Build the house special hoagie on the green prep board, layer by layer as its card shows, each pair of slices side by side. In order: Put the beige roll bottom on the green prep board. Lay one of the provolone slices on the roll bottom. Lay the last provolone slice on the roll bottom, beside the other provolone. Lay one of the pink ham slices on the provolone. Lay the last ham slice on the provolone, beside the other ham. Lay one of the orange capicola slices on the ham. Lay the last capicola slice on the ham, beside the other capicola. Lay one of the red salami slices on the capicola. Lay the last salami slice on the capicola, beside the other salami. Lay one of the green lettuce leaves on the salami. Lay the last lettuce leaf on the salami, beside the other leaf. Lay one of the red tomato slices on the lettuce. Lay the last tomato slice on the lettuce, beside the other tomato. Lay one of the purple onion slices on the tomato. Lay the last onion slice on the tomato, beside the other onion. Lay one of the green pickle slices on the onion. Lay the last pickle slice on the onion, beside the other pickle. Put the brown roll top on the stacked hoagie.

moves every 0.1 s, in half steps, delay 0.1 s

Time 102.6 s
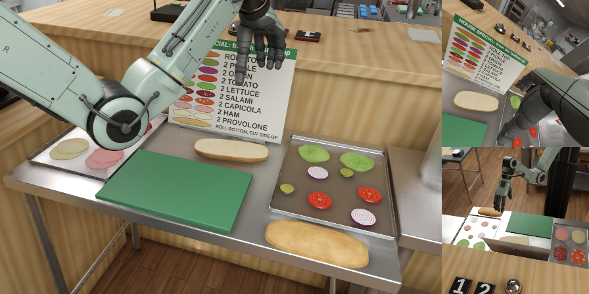C533 R523573449500600500551500586115t519487648i527625649m505626650r484626645e458570380

hold
R498508504500498500500t500503501i500496501m500496500r500496500
R497522510500496500500t500505501i500495501m500495500r500495500
R494542518500494500500i500495500m500495500r500495500
R491562527500490500500i500499500m500499500r500497500
R489576534500486500500t500508502i500497501m500498500
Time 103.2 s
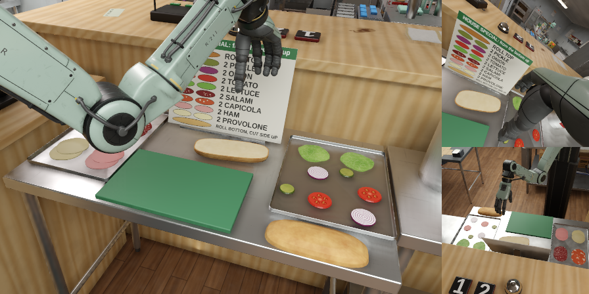C533 R522580451500600500547500588108t520492649i527619650m505620650r484621645e456571380

R488582537502486499500t500501500i500499500
R487586538502486499500t500505501i500497500
R487588538502486499500t500509501i500495500m500497500
R487588538502484499500t500498499i500502500m500499500
R487588538502484499500
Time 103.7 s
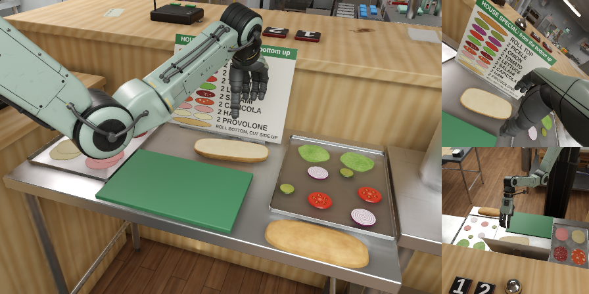C533 R519604462500600499535501594096t520501650i527614651m505618650r484620645e451574380

R488586537502486499500m500501500
R488586537502486499500
R487582535502486499500
R489578534502486499500t500499500
R492562529502490499500
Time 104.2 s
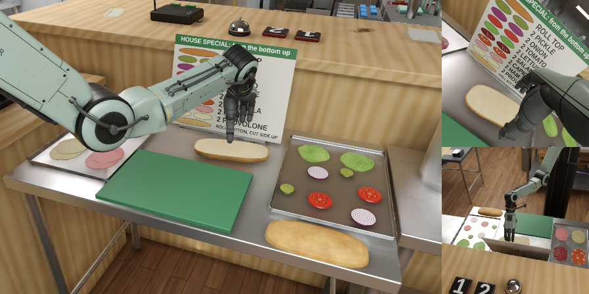C533 R515629473500600499520501598106t519494649i527619650m505618650r484620645e451572384

R493544521502492499500
R496524511
R498508504
hold
hold
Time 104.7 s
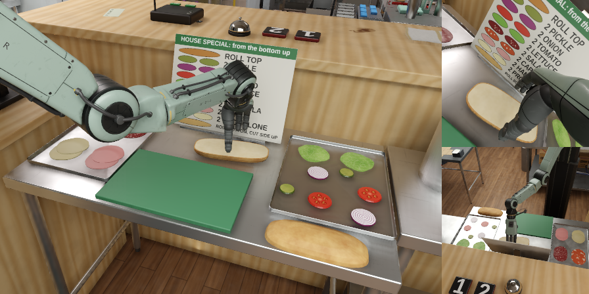C533 R514636476500600500516500599106t519493649i527619650m505618650r484620645e452570387

R500502500
R498512501
R497524502500498500500
R497538505503496500500
R495550507
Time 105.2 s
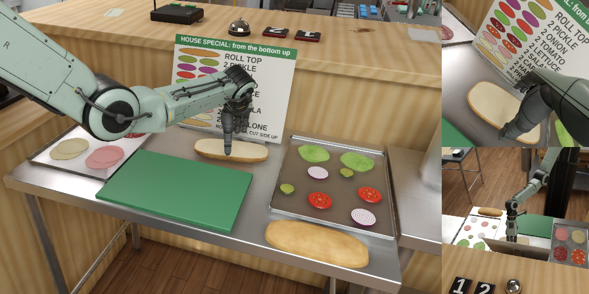C533 R514641477500600500514500599106t519493649i527619650m505618650r484620645e453569387

R495550504502498499500
R495542504
R498534501
R496534495
R496536495t500503501m499503501
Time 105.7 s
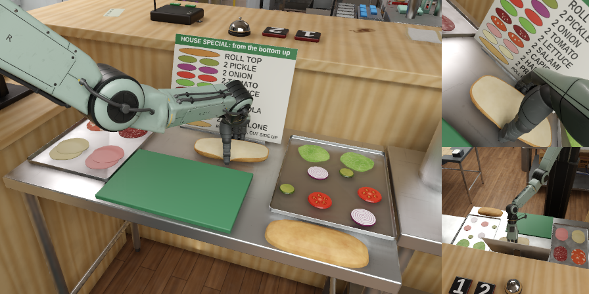C533 R514648478501600502514498599107t519491648i527619650m506617649r484620645e455566390

hold
Rt500505501
Rm499505502
R495534494m499498502r500498500
R495520494t500508501i500496500m499493501r500495500
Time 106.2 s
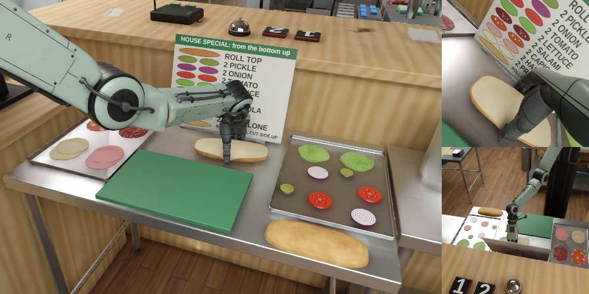C533 R514648478501600502514498599108t520491648i527619650m506616649r484619645e455566390

R495506494t500511501i500493500m499490501r500492500
R500502490497504502500t500514501i500491500m500487501r500490500
R503500488498510501500t500514500i500490499m500488500r500490500
R503502485t500512500i500490500m500489500r500490500
R503502488t500512500i500490500m500495500r500495500
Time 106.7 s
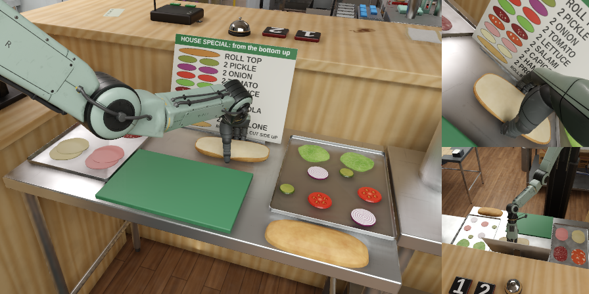C533 R514647476501600501518499598079t519505648i527605650m505602650r484604645e453569387

R505504493t500506500i500495500m500496500r500495500
Rt500505500i500496500m500497500r500496500
Rt499505500i500497500r500496500
Rt499506500
Rt499504500i500499500m500499500r500496500
Rt500508500i500496500m500497500r500494500
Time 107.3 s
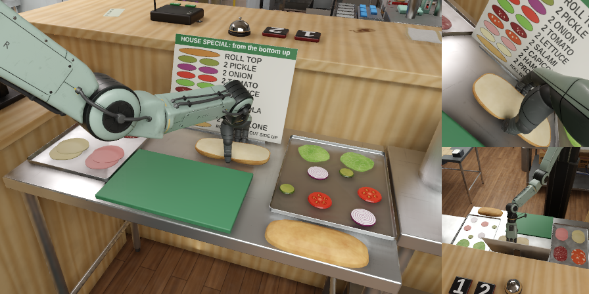C533 R514647475501600501518499598070t520509648i527599650m505599650r484599645e453569387

Rt500509500
Rt500509500i500496500
Rt500509500i500496500m500497500r500497500
Rr500497500
Rt499507500m500497500r500496500
R498504501t499505500
